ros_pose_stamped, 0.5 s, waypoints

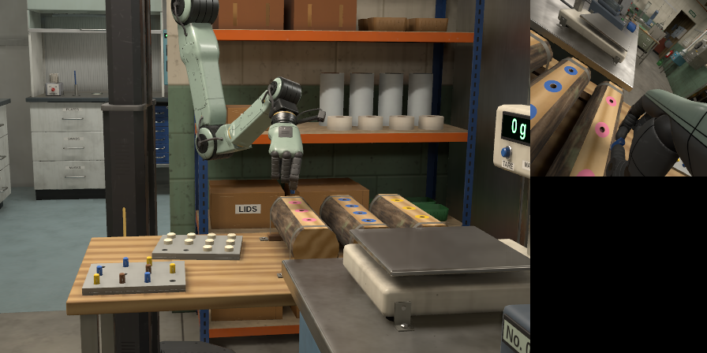R 356 -432 957, -1 0 -100, -1 -100 0, 0, tips 22 41 128, 25 67 131, 8 53 78, -13 50 69. Base. Camera 294 -2102 1302, 0 98 -18, 100 0 1
pose: {position: {x: 0.3564, y: -0.4319, z: 0.9571}, orientation: {x: 1.000, y: -0.007, z: -0.005, w: 0.001}}
gripper: {position: 0.0004}
thumb: {thumb_x: 0.0223, thumb_y: 0.0408, thumb_z: 0.1285}
index: {index_x: 0.0251, index_y: 0.0672, index_z: 0.1310}
middle: {middle_x: 0.0081, middle_y: 0.0534, middle_z: 0.0777}
ring: {ring_x: -0.0133, ring_y: 0.0504, ring_z: 0.0693}
base: {forward: 0.0000, left: 0.0000, turn_left: 0.000}

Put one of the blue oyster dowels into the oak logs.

pose: {position: {x: 0.4649, y: -0.3644, z: 0.9544}, orientation: {x: 0.995, y: 0.102, z: 0.000, w: -0.001}}
thumb: {thumb_x: 0.0232, thumb_y: 0.0437, thumb_z: 0.1272}
index: {index_x: 0.0256, index_y: 0.0637, index_z: 0.1294}
middle: {middle_x: 0.0082, middle_y: 0.0534, middle_z: 0.0777}
ring: {ring_x: -0.0132, ring_y: 0.0504, ring_z: 0.0692}
base: {forward: 0.0001, left: 0.0000, turn_left: 0.000}
